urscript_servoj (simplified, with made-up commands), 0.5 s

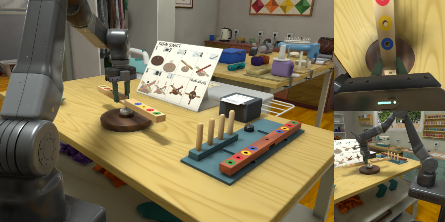R joints -17 40 75 0 66 -42, 598 97 1072, -1 -1 -100, 86 -51 0, 35. Torso joints 545. Base. Camera -309 -486 1399, 87 37 -33, 40 -92 2
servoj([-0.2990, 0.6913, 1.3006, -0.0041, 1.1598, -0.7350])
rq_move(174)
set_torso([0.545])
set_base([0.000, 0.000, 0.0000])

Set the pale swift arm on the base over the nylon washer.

servoj([-0.2953, 0.6919, 1.3079, -0.0005, 1.1433, -0.7420])
rq_move(197)
